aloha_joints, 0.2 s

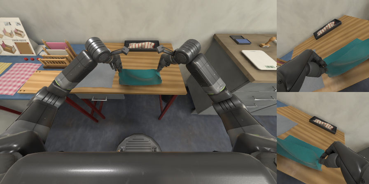R joints 52 33 -39 110 42 -89 53, 518 -128 952, -2 26 -97, 100 -1 -2, 0, tips 16 40 126, 16 54 126, 6 45 65, -10 41 58, -22 41 53. L joints 58 32 -48 109 40 -92 56, 518 114 952, -2 -14 -99, -100 0 2, 0, tips 15 -39 125, 22 -51 126, 4 -47 126, -12 -47 122, -27 -49 110. Torso joints 282. Base. Head 0 54. Camera 88 0 1359, 54 0 -84, 0 -100 0
[1.020, 0.554, -0.837, 1.906, 0.691, -1.612, 0.977, 0.00, 0.015, -0.039, 0.125, 0.022, -0.051, 0.126, 0.004, -0.047, 0.126, -0.012, -0.047, 0.122, -0.027, -0.049, 0.110, 0.900, 0.579, -0.678, 1.926, 0.730, -1.550, 0.930, 0.00, 0.016, 0.040, 0.126, 0.016, 0.054, 0.126, 0.006, 0.045, 0.065, -0.010, 0.041, 0.058, -0.022, 0.041, 0.053, 0.282, 0.000, 0.000, 0.000, 0.000, 0.949]

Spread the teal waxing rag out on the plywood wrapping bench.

[1.035, 0.545, -0.858, 1.810, 0.710, -1.559, 0.938, 0.00, 0.017, -0.057, 0.119, 0.020, -0.040, 0.122, 0.005, -0.042, 0.123, -0.012, -0.047, 0.122, -0.027, -0.049, 0.110, 0.920, 0.543, -0.694, 1.822, 0.732, -1.517, 0.890, 0.00, 0.016, 0.052, 0.123, 0.018, 0.041, 0.122, 0.006, 0.044, 0.064, -0.010, 0.041, 0.058, -0.021, 0.040, 0.053, 0.282, 0.000, 0.000, 0.000, 0.001, 0.949]
